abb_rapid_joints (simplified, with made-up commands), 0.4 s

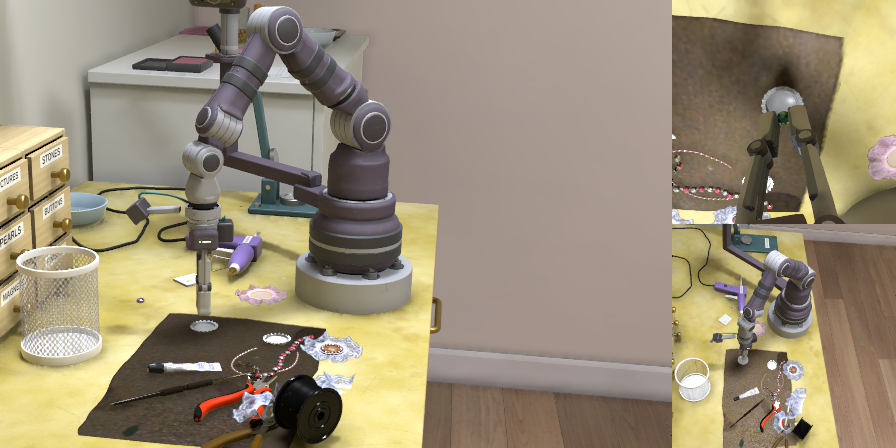R joints 7 40 9 111 7 29 22, 250 -6 855, 0 0 -100, -44 -90 0, 9. Camera 881 1045 1337, -60 -74 -29, -78 62 4
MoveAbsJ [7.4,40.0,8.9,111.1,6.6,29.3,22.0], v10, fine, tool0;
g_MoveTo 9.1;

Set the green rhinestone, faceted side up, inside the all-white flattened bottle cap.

MoveAbsJ [7.0,44.5,8.6,110.3,6.7,25.5,22.0], v50, fine, tool0;
g_MoveTo 6.5;
